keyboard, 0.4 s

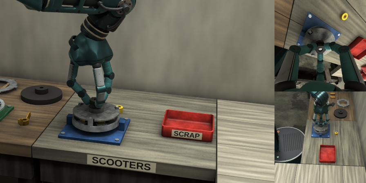R -75 411 982, 12 99 -1, 98 -12 -15, 23, tips 0 -20 151, 17 10 151, -17 10 151. Base. Camera 489, 2 37 93, 100 -5 0

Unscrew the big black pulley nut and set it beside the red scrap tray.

> q49 x15
